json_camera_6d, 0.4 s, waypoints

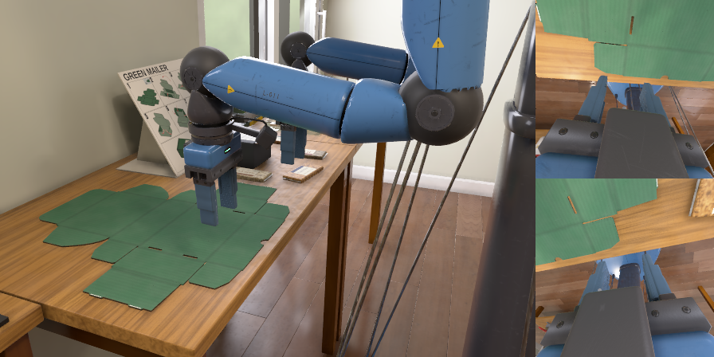R 56 -51 1021, -3 95 30, 44 -25 86, 50. L -80 50 764, 4 90 43, 44 -40 80, 50. Base. Camera 439, 0 -93 -36
{"right": {"position": [0.056, -0.051, 1.021], "rotation": [-0.899, -0.157, 0.408, 0.436, -0.252, 0.864], "gripper": 0.050}, "left": {"position": [-0.080, 0.050, 0.764], "rotation": [-0.898, -0.159, 0.410, 0.438, -0.402, 0.804], "gripper": 0.050}, "base": [0.000, 0.000, 0.000]}

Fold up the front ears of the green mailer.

{"right": {"position": [0.058, -0.051, 1.021], "rotation": [-0.899, -0.159, 0.408, 0.436, -0.250, 0.864], "gripper": 0.050}, "left": {"position": [-0.078, 0.048, 0.764], "rotation": [-0.898, -0.161, 0.409, 0.438, -0.400, 0.805], "gripper": 0.050}, "base": [0.020, 0.017, 0.062]}
